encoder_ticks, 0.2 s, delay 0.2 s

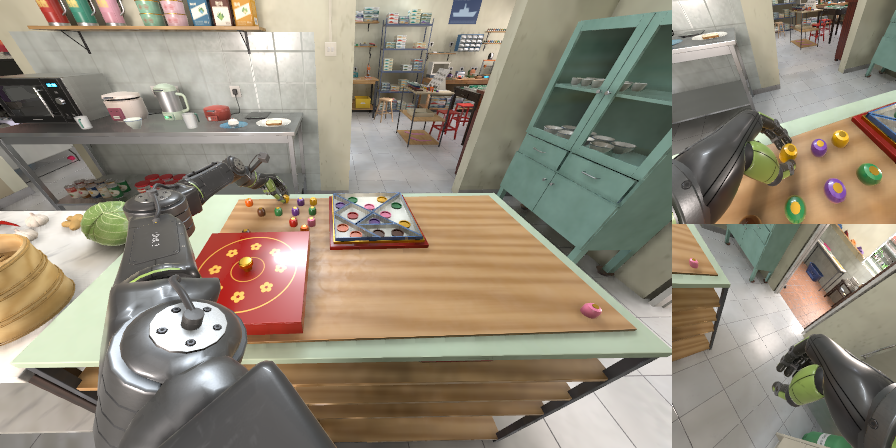R joints 103 105 -59 126 -88 96 -146, 288 -444 230, 0 0 -100, 97 -25 0, 15, tips 15 32 125, 21 62 125, 4 62 125, -12 62 122, -27 64 109. L joints 59 83 -65 44 123 -43 2, 461 728 39, 39 -37 -85, -70 -71 -1, 22, tips 15 -29 124, 23 -66 125, 6 -66 125, -10 -43 56, -22 -41 51. Torso joints 314. Base. Head 46 37. Camera 80 63 477, 56 57 -60, 71 -70 0
3218,3247,1373,3487,1044,3145,389,15,15,32,125,21,62,125,4,62,125,-12,62,122,-27,64,109,2720,2993,1304,2554,3450,1554,2066,22,15,-29,124,23,-66,125,6,-66,125,-10,-43,56,-22,-41,51,314,0,0,2048,2566,2471

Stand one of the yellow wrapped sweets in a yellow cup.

3218,3247,1373,3487,1043,3145,389,15,15,32,125,21,62,125,4,61,126,-13,62,122,-27,64,110,2689,2985,1312,2532,3522,1558,2022,25,15,-27,124,23,-69,125,6,-68,125,-10,-43,56,-21,-41,51,314,0,0,2048,2567,2471
